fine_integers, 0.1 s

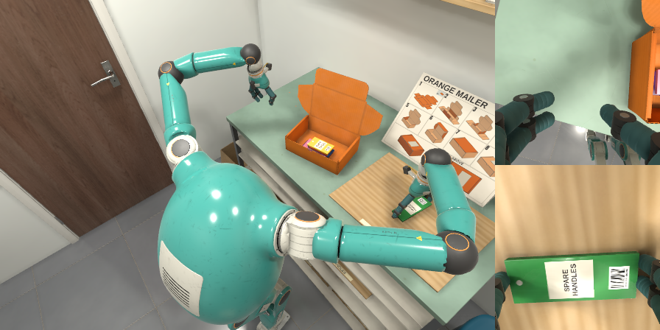R 488 -402 22, 1 0 -100, 92 -38 0, 126, tips 0 -77 144, 12 67 146, -12 66 146. L 513 255 186, 21 -1 -98, -2 -100 0, 45, tips 0 31 146, 12 -31 146, -12 -31 147. Base. Camera -252 -439 979, 43 50 -75, 65 -75 -12
48812,-40164,2239,26110,17462,112,12602,0,-7678,14434,1151,6653,14627,-1151,6614,14592,51284,25501,18647,31186,-265,3331,4514,0,3145,14552,1151,-3091,14640,-1152,-3066,14672,0,0,0

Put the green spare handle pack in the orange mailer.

48722,-40217,3039,26146,17481,53,11067,0,-7087,14661,1152,6067,14756,-1151,6046,14727,51285,25482,18672,31188,-267,3333,4552,0,3115,14486,1152,-3086,14643,-1152,-3041,14672,0,9,-1
